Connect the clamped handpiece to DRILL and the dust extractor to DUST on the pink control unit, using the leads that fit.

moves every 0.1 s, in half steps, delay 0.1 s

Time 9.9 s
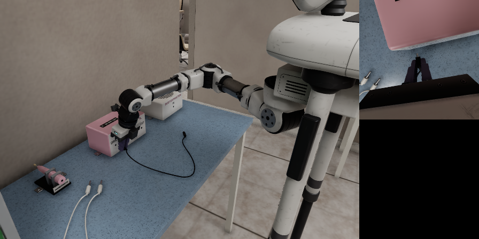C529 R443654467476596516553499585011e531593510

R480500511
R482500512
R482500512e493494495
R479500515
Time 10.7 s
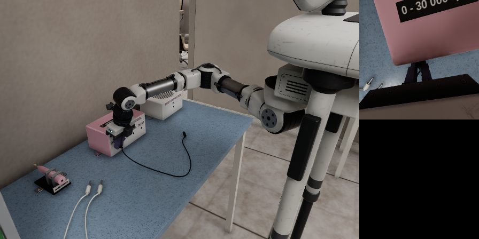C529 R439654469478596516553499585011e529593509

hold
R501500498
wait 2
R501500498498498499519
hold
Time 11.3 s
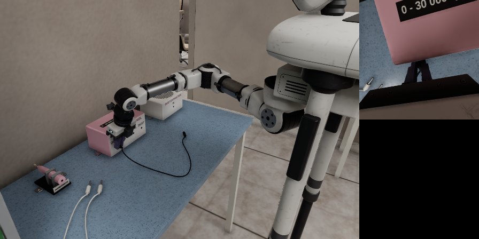C529 R439654469476596516553499585011e530593509

hold
R501500498500500500500
hold
hold
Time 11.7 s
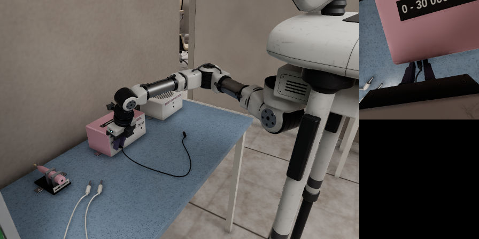C529 R439654469476596516552499585028e530593509

hold
hold
R503488499
R509474495499502502500
R514448486497504501500
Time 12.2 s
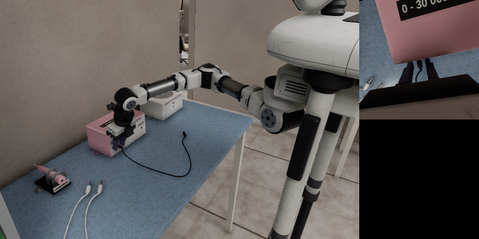C529 R439654469476596516552499585030e530593509

R516430472494508504500
R504438437484520513500e494478493
R491464399472534521500
R478490374466544521500
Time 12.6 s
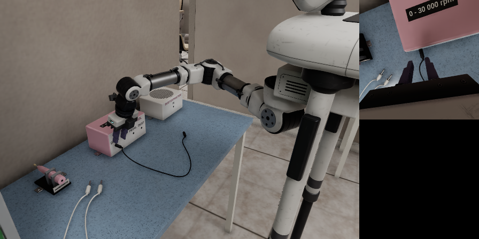C529 R441641460471595511560509579030e529589509

R472504368465550516500
R473512368472554504500e423518439
R478516373484556491500e408498413
R482516385506556479500
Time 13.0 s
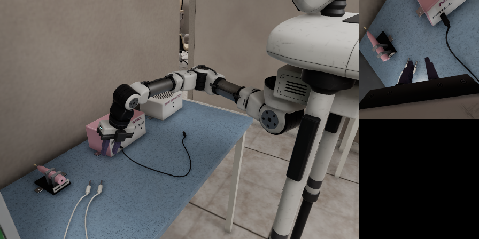C529 R436642434466594503582528550030e515592497

R487520398526554467500
R490526423533548466500
R495536448530538473500
R497540481520524487500
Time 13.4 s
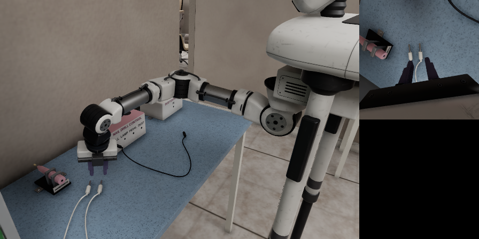C529 R434647416490596527598504520030e496590468

R498534499509510495500
R500520506
hold
hold
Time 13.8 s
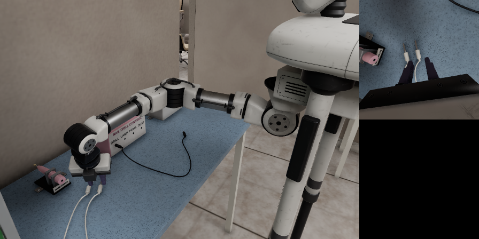C529 R434652415496594534599499513030e495593464

hold
R498508506
R498520510502500501500e500504504
R496536516e501512507
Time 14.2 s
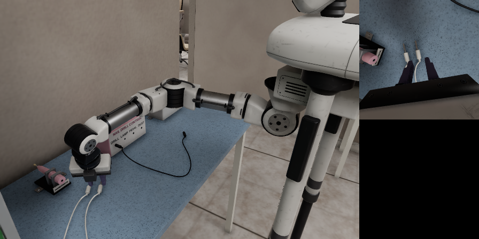C529 R433654416496594534599500513030e495593465

R495544517e501516507
R495544517e504520510
R497534514
R499522508
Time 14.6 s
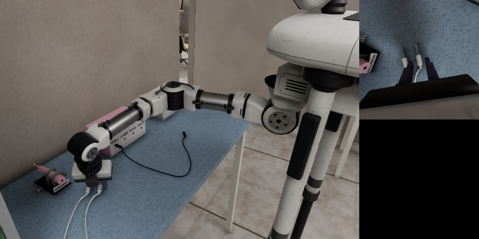C529 R433662419496594534599500513030e495596466

R500514504
R499506502
hold
R500502500500500500470
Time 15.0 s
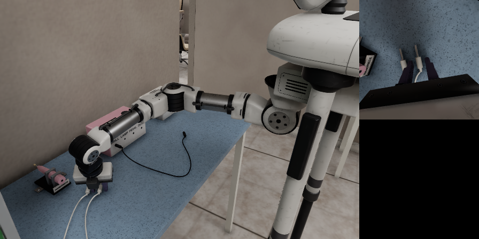C529 R433664420496594534599500513030e495597467

hold
hold
hold
hold
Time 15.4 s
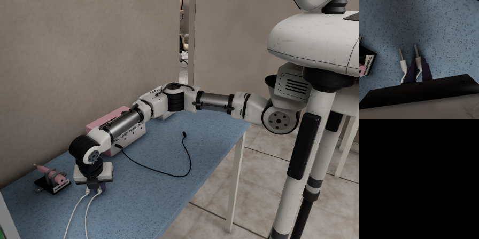C529 R433664420496594534599499513013e495597467

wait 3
R497490501
R499474502
R501444503500498500500
R506420507497494501500e510456519
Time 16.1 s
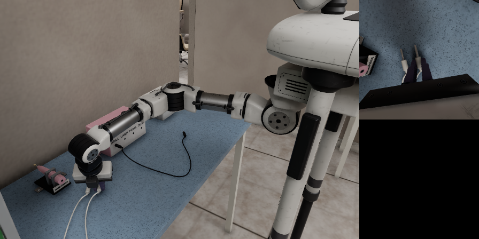C529 R432662420496594534599500513013e495596467

R515408526488486508500e531450562
R529412551481476516500e560456608
R543428576473470524500
R555444589472464527500
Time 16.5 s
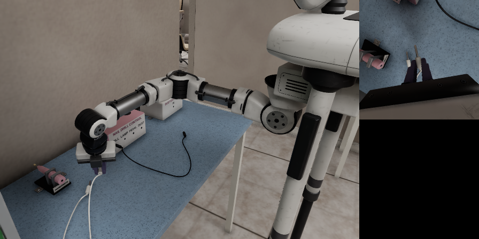C529 R436643426485596524597509525013e506587486

R562460598479462524500
R564470604491462518500e635510619
R567482607503464508500e627502592
R570492610513466501500e618498571
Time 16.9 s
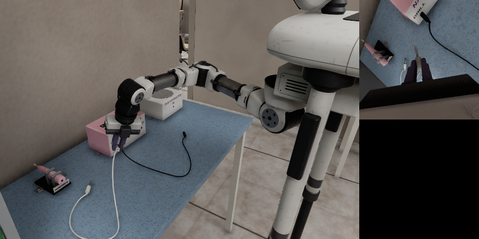C529 R448635446467594506585527546013e532589511

R572508611517466494500e609500555
R571520613521468491500e609500546
R570532610523468492500e606504537
R567540607523470492500e601506528
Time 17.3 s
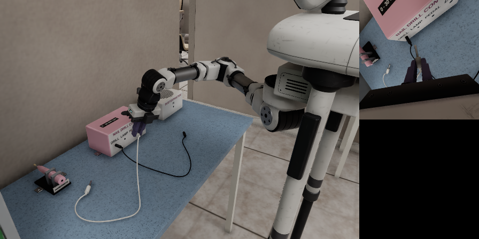C529 R463637468468594510572517567013e554589521

R564552604521472491500e599514523
R555560600520474489500e583512514
R526558586516478492500
R495552571511484494500
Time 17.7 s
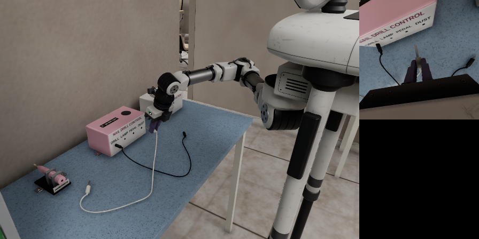C529 R474646486471594516560505580013e569591524

R477536547506490496500
R476522527
R485508509
hold
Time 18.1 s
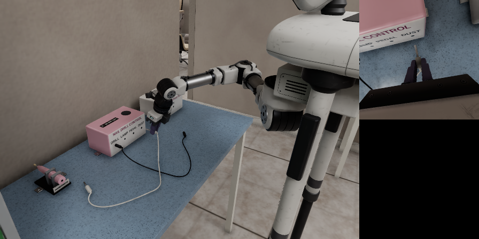C529 R471654497473594519553498585013e570594524

hold
hold
R491498505
R484498508499500502500
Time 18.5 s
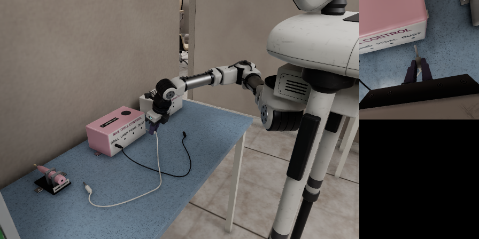C529 R471655497472594519553499585013e569594524

R478498511
R481498510
R483498510
R483500510
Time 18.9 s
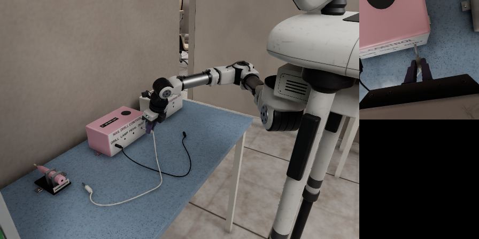C529 R467654500472594519553499585013e567595524

R480500511500498500500
R478498513
R478498513
R475498514
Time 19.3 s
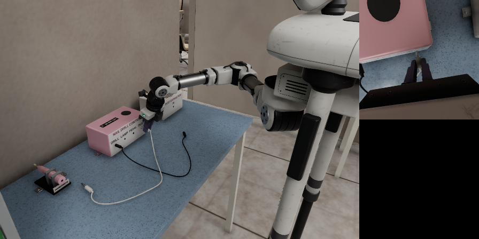C529 R463654502472594518552499585013e565595523

R475498514e486498498
R475500514e488494497
R481500510
hold
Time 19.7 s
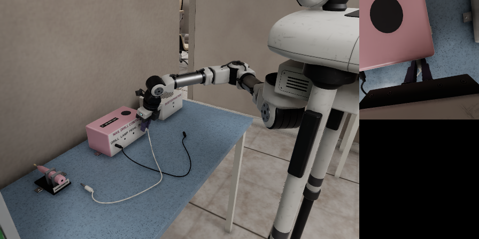C529 R461654504473595518552499585013e562594523

R493498501500500504500
R499498497
R501498498
hold
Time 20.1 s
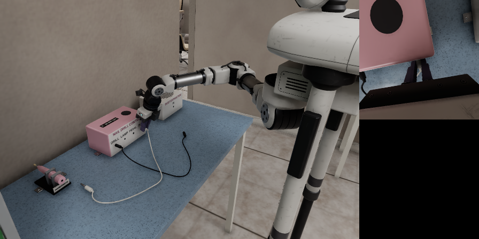C529 R461654503472594518553499585013e562595523

hold
R499498497500500500517
hold
hold
hold
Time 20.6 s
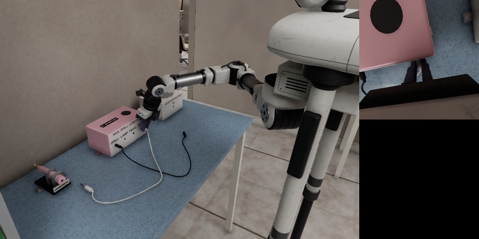C529 R461654503472594518553499585019e562595523

hold
hold
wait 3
R505488498
R509474493
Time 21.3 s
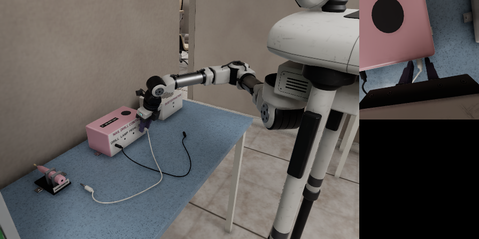C529 R461654503472594518553499585030e563595523

R514448486499502502500
R516432472497506503500
R498438441491514505500
R475460408486520507500e449484488
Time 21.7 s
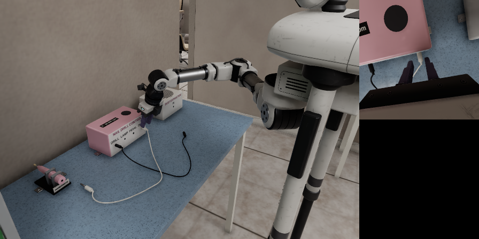C529 R463645500471594518554501584030e564591523

R452486384481524510500e425500483
R446500379481526510500e413508475
R444508378479528509500e407516469
R442508377479528509500
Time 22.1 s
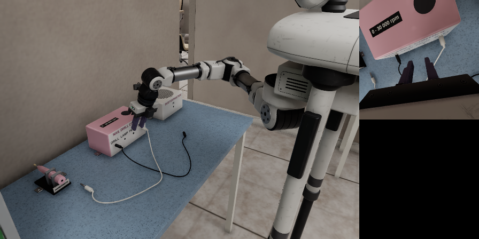C529 R454640477468594512568515572030e547591518

R442506377479528509500
R444506378480530507500
R445506381482530501500e402512439
R445508381489532495500e395496423
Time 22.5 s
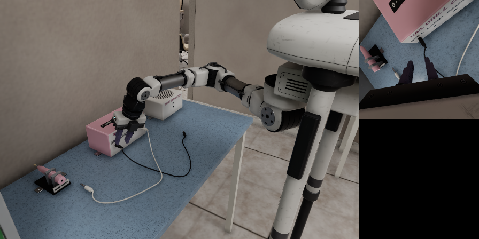C529 R444642455465593506579526556030e533594511

R447508381498532488500
R450510383507534483500
R451510387518534477500
R453514392526534474500
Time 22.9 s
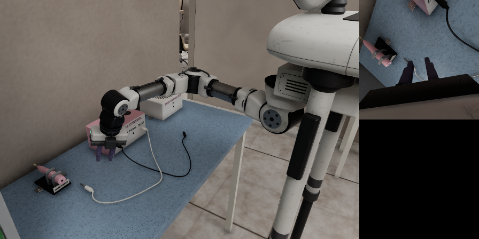C529 R434643431473596511591521536030e510593492

R461524411527532476500
R470534436523528481500e445502359
R483538472513518490500
R493532495505508498500
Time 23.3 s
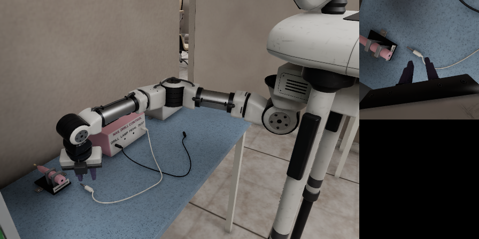C529 R425649413495594533599500515030e492592456

R499520508
hold
hold
hold
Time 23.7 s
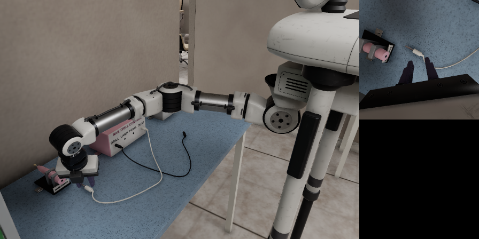C529 R425652413496594534599500513030e492593457

R505500509497500503500
R514500519493498506500
R532498539487496512500
R547494554482496517500
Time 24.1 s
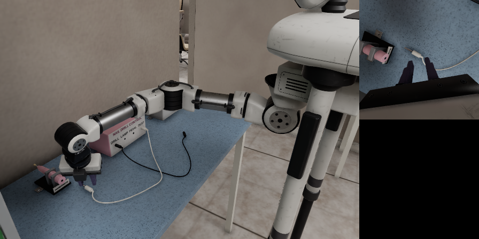C529 R428652417491595530599504514030e495594465

R563492573477494521500
R575492582476494523500e595512653
R580492591478494523500e612510649
R582492591482494518500e622510629
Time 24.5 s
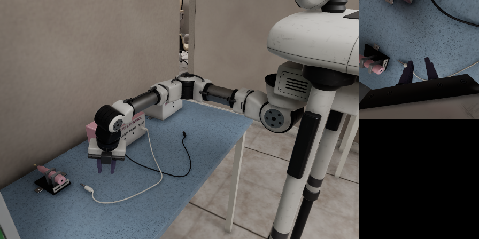C529 R441650432476596514596522516030e513596495

R583492594486494514500
R583492594492496510500
R585492595e623506574
R586494597503498499500e620498560
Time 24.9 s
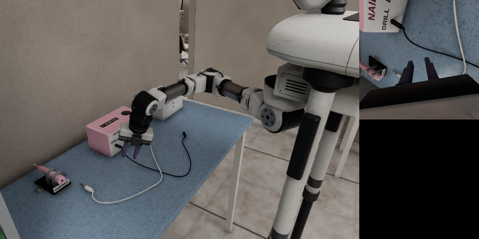C529 R456649448468594506594531517030e532599511

R588494598509498495500e618488550
R589496599512500492500e612482539
R589496599513500488500e611478530
R589492601512500486500e607476519
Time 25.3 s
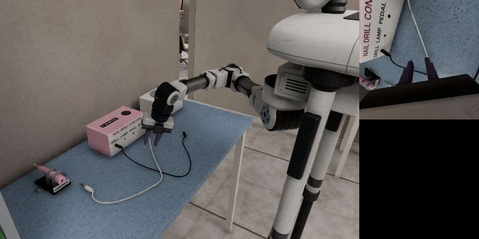C529 R474648468470595511594527519030e556597521

R589494599514500482500e601472513
R591494600517502479500e593466505
R591492600518502477500e588464501
R588494598518502477500e579468496
